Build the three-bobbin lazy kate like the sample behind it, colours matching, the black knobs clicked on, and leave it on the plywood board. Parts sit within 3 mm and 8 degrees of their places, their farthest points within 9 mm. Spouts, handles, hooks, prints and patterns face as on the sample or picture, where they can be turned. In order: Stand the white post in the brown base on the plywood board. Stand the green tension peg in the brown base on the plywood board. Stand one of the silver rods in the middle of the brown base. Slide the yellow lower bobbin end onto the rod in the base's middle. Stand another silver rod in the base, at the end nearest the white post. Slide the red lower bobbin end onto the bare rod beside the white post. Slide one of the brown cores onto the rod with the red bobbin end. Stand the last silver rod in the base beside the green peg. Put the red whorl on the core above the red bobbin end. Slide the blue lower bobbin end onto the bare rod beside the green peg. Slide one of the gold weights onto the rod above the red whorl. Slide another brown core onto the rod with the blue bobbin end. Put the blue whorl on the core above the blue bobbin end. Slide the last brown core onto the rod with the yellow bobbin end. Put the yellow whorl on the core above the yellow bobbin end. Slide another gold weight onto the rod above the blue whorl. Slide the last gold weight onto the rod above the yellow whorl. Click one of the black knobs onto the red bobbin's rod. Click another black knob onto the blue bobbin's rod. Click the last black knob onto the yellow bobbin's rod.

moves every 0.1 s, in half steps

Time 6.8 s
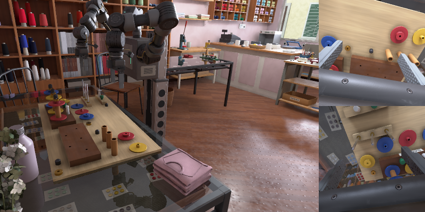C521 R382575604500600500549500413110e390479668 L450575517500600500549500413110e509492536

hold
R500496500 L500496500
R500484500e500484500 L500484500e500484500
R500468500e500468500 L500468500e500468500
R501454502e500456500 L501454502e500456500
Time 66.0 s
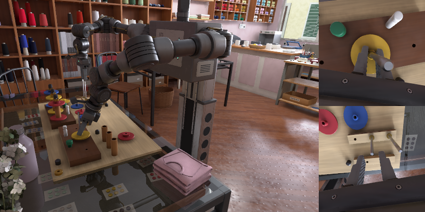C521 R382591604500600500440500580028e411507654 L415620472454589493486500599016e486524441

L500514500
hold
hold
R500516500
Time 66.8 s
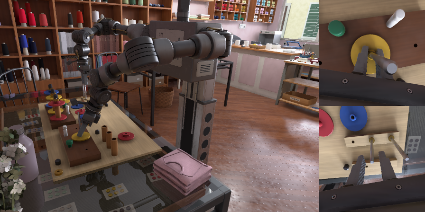C521 R382601604500600501440500580028e410510652 L415621472454589493486500599016e486525441

R500540500
R500524500
hold
hold
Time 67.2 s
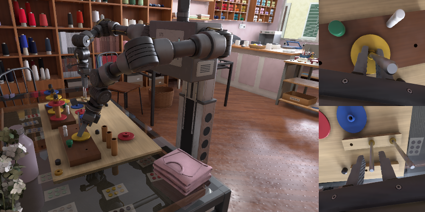C521 R382605604500600500440500580028e409511652 L415621472454589493486500599016e486525441

R502498500500500500472 L500502500500500500515
L500500500
hold
R500500498
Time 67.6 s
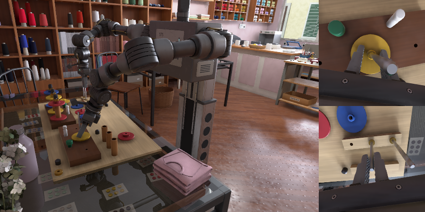C521 R382605604500600501440500580008e409511652 L415621472454589493486500599031e486526441

hold
hold
R500496500 L502496500
R500482500 L510482501
R500466500 L520466501
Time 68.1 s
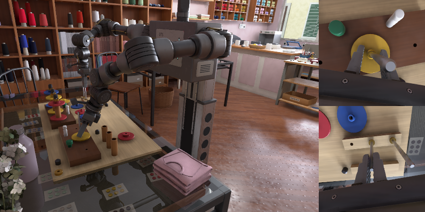C521 R382604604500600501440500580007e409511652 L415620472454589493486500599031e486525440

R503458494 L534452501500502498500
R504460484 L549444499501504492516
R510466457 L576452491503506482500
R515474427500498500500 L600466482504508472500e529446466
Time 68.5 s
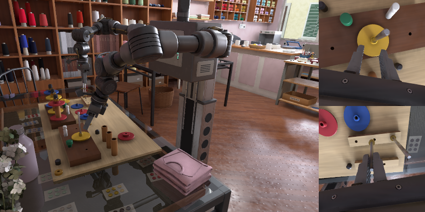C521 R383597601500600500440500580007e409508651 L425610472458591495488500599037e490516435

R519480402 L611484474505508468500
R525482388500498500500 L607496471502508470500
R526484382e460470403 L582510478502506476500
R525488384498498500500e465472396 L552518488500504484500
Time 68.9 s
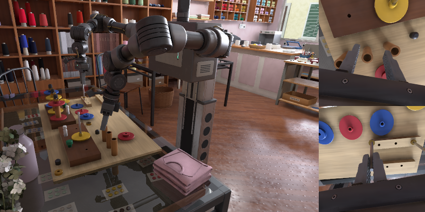C521 R387593579500600501439499579007e401503634 L445608467476597498493500600047e496510428

R523490386498496500500e471474397 L525516496
R525490384 L510508498501502496500
R527492385500498500500 L502502498
R527494385500498500500
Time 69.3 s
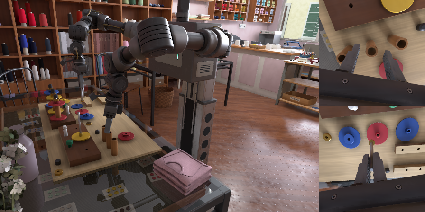C521 R392591556500600500437500578007e395499612 L448610466480598499494500600047e497511427

R527496383
R527498385500498500500
R526502382e507494382
R525504384498498500500
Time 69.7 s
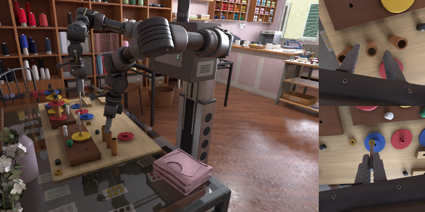C521 R397591533500600501436499577007e395498588 L448610466480598499494500600047e497511427

R526504382
R525504386500498500500
R522506390500496502500
R518510395
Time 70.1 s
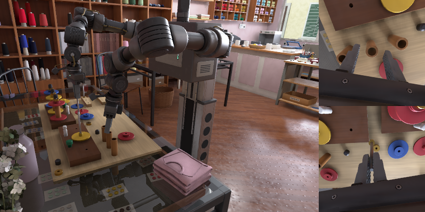C521 R402592510500600501435500576007e400500566 L448610466480598499494500600047e497511427

R514512417
R507512442
R502508472
hold
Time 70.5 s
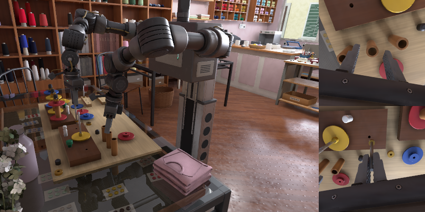C521 R404595497500600500435500576007e405502554 L448610466480598499494500600047e497511427

hold
hold
hold
R499502494
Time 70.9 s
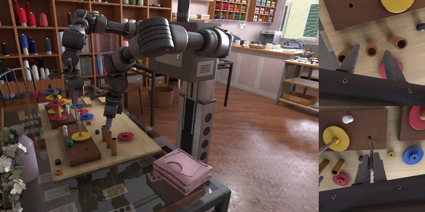C521 R404595497500600500435500576007e405502554 L448610466480598499494500600047e497511427

R498506490500500498500
R498510490
R497514491
R499516496
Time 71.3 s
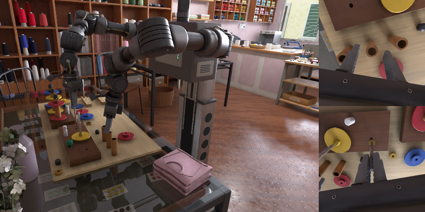C521 R403596495501600500435500576007e406504552 L448610466480598499494500600047e497511427

R500516498
R502518500
R502518500
R502522500
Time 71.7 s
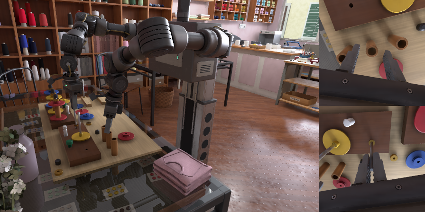C521 R403599495500600500435500576007e406506551 L448610466480598499494500600047e497511427

R500526500
R500530500
R500530500
R500524500
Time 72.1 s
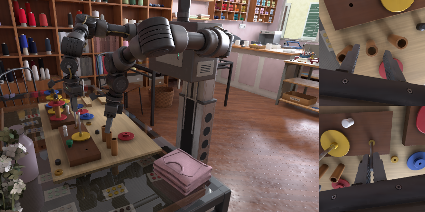C521 R403603495500600500435500576007e406508551 L448610466479598499494500600047e497511427

hold
hold
R500506500
R500502500
R500500500
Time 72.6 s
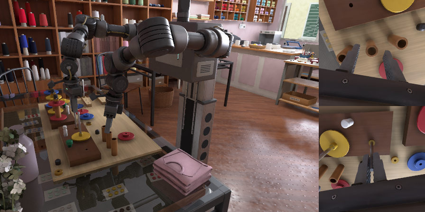C521 R403603495500600500435500576007e406509551 L448610466480598499494500600047e497511427

R500500500500500500515
hold
hold
hold
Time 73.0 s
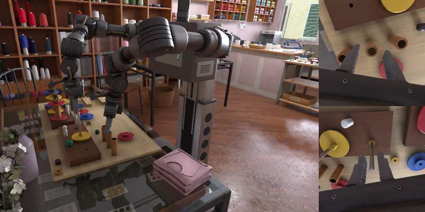C521 R403603495500600500435500576022e406509551 L448610466480598499494500600047e497511427

R500496500
R500480502
R500460502
R502444500e503456509
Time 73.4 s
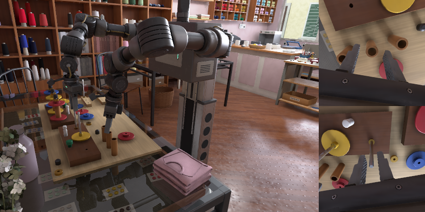C521 R403599495500600500435500576022e405506551 L448610466480598499494500600047e497511427

R502442502
R497452518
R492470541498500502515
R483490572493500507500
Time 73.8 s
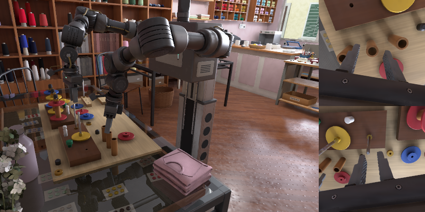C521 R403590498499600500435500576022e404499556 L448610466480598499494500600047e497511427

R478506596488502512500
R476518610485502516500
R476528610485500518500
R477544604485500518500e472526617
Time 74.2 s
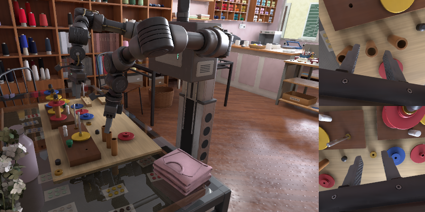C521 R398593519489599490435500576037e396500580 L448610466480598499494500600047e497511427

R475558597485502516500e480538610
R474564595485502516500e486548609
R471562597485502518500
R471560599485500518500
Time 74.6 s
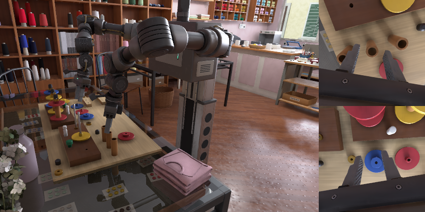C521 R393605538477595481436500577037e393509603 L448610466480598499494500600047e497510427

R473558597485500518500
R474560593487502516500
R477558586488502514500
R482550564490500511500
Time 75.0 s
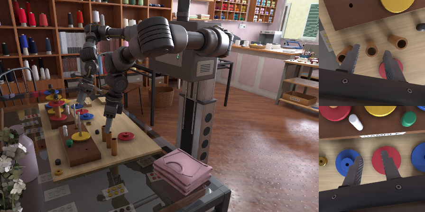C521 R387617556467590473437500577037e397521628 L448610466480598499494500600047e497510427

R490538543
R495520519
R499508506500500502500
hold
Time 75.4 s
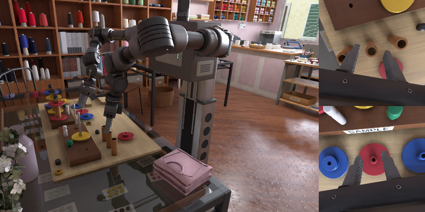C521 R386622562464589470436500577037e400525636 L448610466480598499494500600047e497510427

hold
hold
R502516500
R502530500
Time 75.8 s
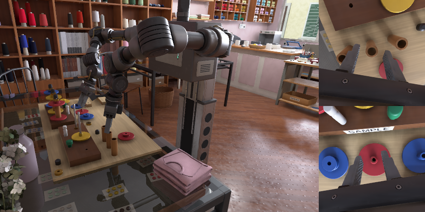C521 R386623562464588470436500577037e400526636 L448610466480598499494500600047e497510427

R502540500
R502536500e502528498
R502524500
hold
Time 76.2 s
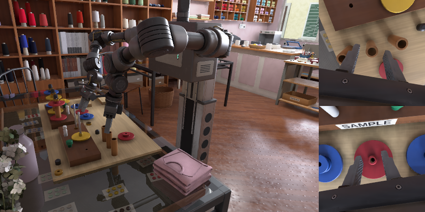C521 R386630562464588471436500577037e400531635 L448610466480598499494500600047e497511427

R500500500
R500500500500500500463
hold
hold
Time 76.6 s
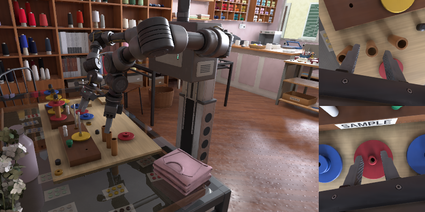C521 R386630562464588470436500577028e400531635 L448610466480598499494500600047e497511427

hold
hold
hold
R500496498
R500484498
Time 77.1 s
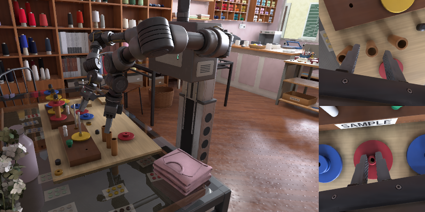C521 R386630562464588470436500577016e400531635 L448610466480598499494500600047e497511427

R501470492
R508456475
R511444451
R517434430
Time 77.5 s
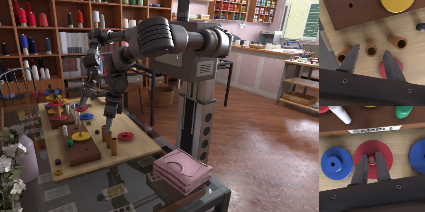C521 R388622558464588470436500577016e399527632 L448610466480598499494500600047e497511427

R519430416
R521428410e470448390
R522430408e478442390
R522428408500498500500e486440389
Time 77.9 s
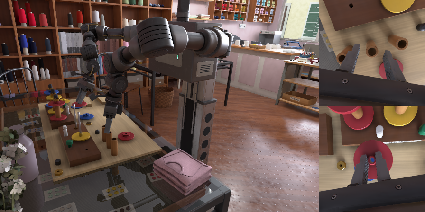C521 R391608540464588470436500577016e393518612 L448610466480598499494500600047e497510427

R520430408
R520432408
R518428406
R520438404
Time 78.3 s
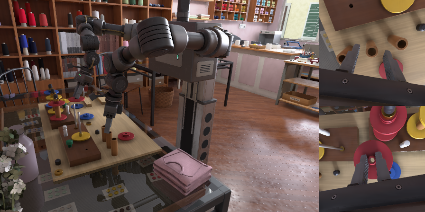C521 R395594522464588470436500576016e393506591 L448610466480598499494500600047e497510427

R521448398500498500500
R521466396e525472401
R521484400e529482403
R518498420
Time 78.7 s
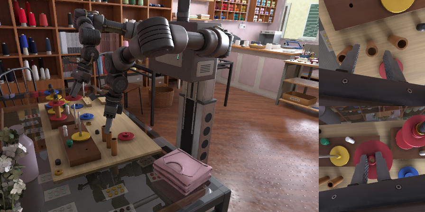C521 R399587501465588470435500576016e398500571 L448610466480598499494500600047e497511427

R514506447
R508506475
hold
R500500500
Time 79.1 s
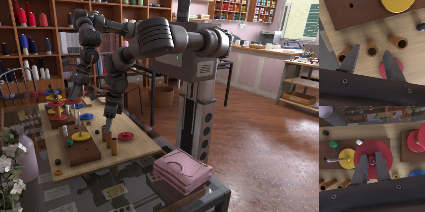C521 R401587494465588469435500576016e400501564 L448610466480598499494500600047e497511427

R500500500
hold
R502504498
R504510499
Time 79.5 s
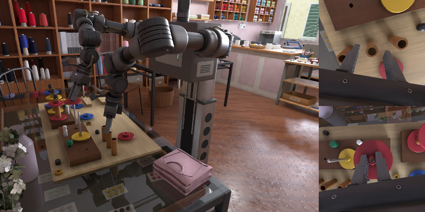C521 R401588494465588469435500576016e400502564 L448610466480598499494500600047e497511427

R506516499
R504518499
R502526500
R500540500
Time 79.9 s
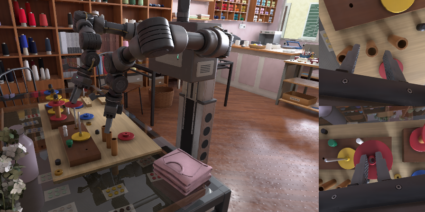C521 R402592494465588469435500576016e400504563 L448610466480598499494500600047e497511427

R500556502
R500570502
R500580500
R502582500
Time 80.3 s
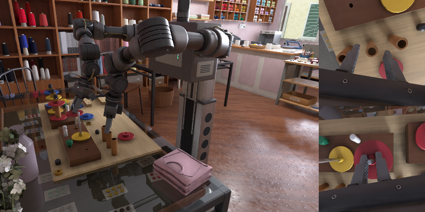C521 R402605494465588470435500576016e399515562 L448610466480598499494500600047e497511427

R502576500
R502564500500498500500e505544495
R502548500e503530496
R500534502
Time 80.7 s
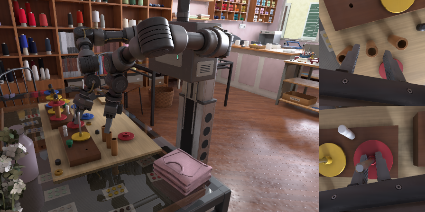C521 R402618494465588469434500576016e400524561 L448610466480598499494500600047e497510427

R500522500
R500510500
hold
hold
L500510502
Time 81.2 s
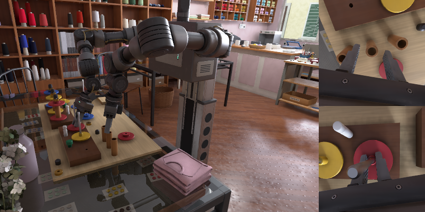C521 R402621494465588469434500575016e400526561 L448610466480598499494500600047e497511427

L502522502
L502534502
L502540502
L502538502
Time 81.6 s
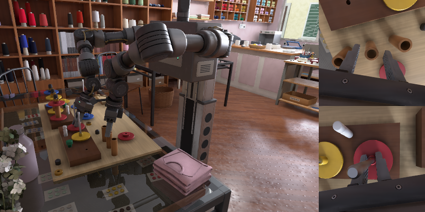C521 R402621494465588469434500575016e400526561 L448616467480598499494500600047e496515428

L500528500
L500516500
hold
hold
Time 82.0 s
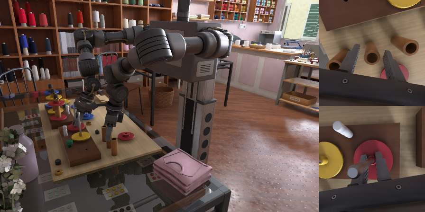C521 R402621494465588469434500575016e400526561 L448620467480598499494500600047e496518428

R500500500500500500515 L500498500500500500460
L500498500500500500460
L500500500500500500460
L500500500
hold
